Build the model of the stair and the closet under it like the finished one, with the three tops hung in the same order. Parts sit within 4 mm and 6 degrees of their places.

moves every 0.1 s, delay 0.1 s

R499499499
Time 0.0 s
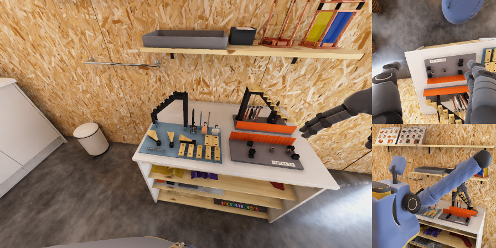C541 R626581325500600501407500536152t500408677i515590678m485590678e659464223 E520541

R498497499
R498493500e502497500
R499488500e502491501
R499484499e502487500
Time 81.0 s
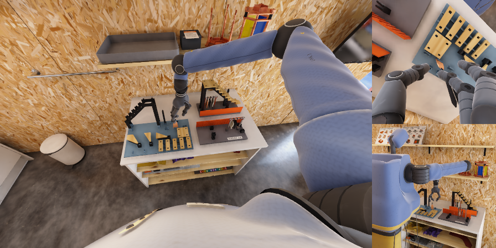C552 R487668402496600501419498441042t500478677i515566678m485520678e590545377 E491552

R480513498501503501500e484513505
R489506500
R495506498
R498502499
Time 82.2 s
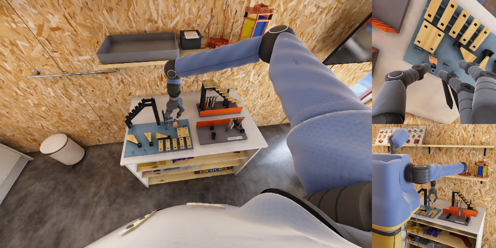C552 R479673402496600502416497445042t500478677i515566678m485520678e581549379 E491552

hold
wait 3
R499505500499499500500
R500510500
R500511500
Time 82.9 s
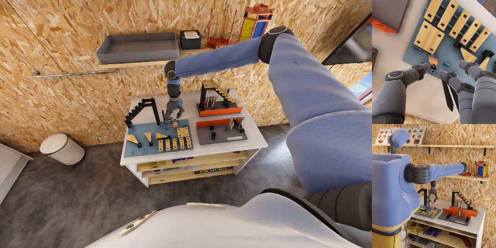C552 R479675402496600501417497445042t500478677i515566678m485520678e581550380 E491552

R499509500
R499506499
R499503498500500499500
hold
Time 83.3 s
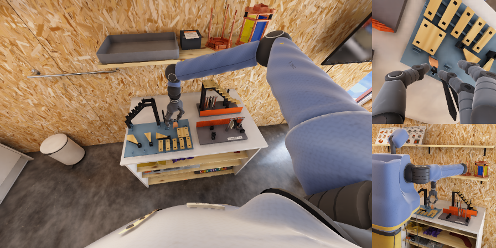C552 R479679403496600501417497445042t500478677i515566678m485520678e580553379 E491552

R499499499500500500500
R500499499
hold
Rt500503501m500497501
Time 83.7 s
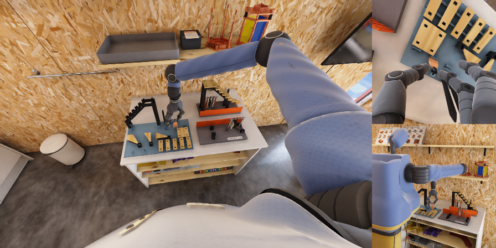C552 R479680403496600500417497444042t500478677i515566678m485520678e580553380 E491552

Rt500509497m500494498
Rt500510496m500494498
Rt500510496m500494498
Rt500508497m500494498
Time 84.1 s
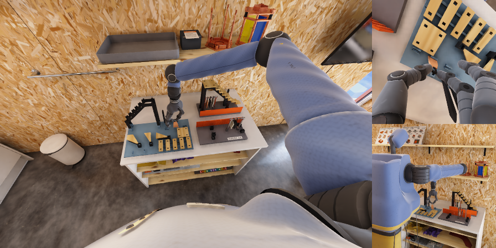C552 R479680402496600500417497444033t500486674i515566678m485517677e580553380 E491552

Rt500508497
Rt500508496
Rt500507497m500493497
hold
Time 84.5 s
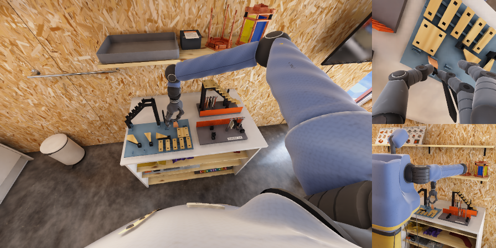C552 R479680403496600500417497444031t500489673i515566678m485518677e580553380 E491552

Rm500492497
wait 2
R499489499
R500479499
R507476496500499500500
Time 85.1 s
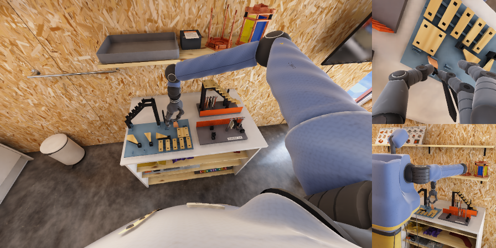C552 R479678402496600500417497444030t500489673i515566678m485518677e580552379 E491552

R516478493500497500500
R529479490500494500500e530482493
R541480487500490500500
R545481485499484500500
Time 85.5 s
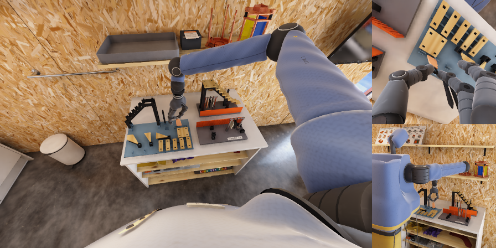C552 R487669400496600500420497440030t500489673i515566678m485518677e589546377 E491552

R547484484499480500500
R548485485499479500500
R549486484499478500500e547487478
R548487485499478500500e546486476
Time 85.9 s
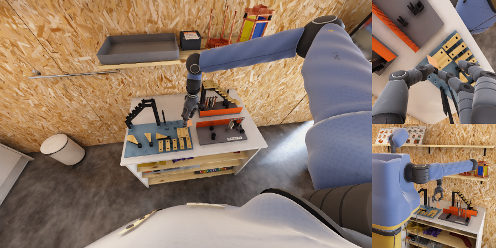C552 R508663393495600499439496420030t500489673i515566678m485518677e610540370 E491552

R549487485499478500500e545490474
R549488486499478500500e541493474
R550490486498477500500e542493472
R549491487498478500500e539494471
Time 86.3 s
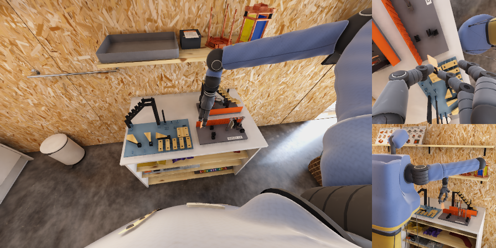C552 R530656387495600497470496405030t500489673i515566678m485518677e630533358 E491552

R549491488499478500500
R550492488499478499500
R551493490499478499500
R551495492499478500500e533501467
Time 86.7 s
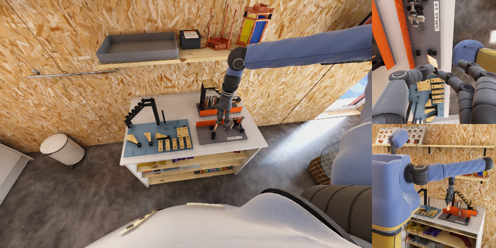C552 R552653382496600494504494400030t500489673i515566678m485518677e647531344 E491552

R550497493499478500500e531500467
R550499497499478499500e527501470
R548503501499479499500e521505475
R542507506499482499500e515506482
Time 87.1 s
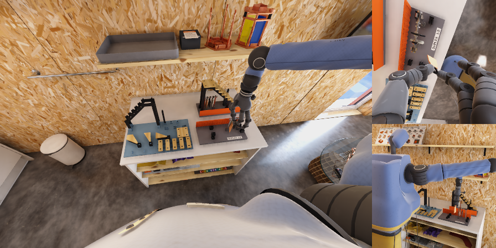C552 R575652379498600492537493407030t500489673i515566678m485518677e661531329 E491552

R534510511500487499500
R524514517500491499500
R516517521500494499500
R507516520500496499500
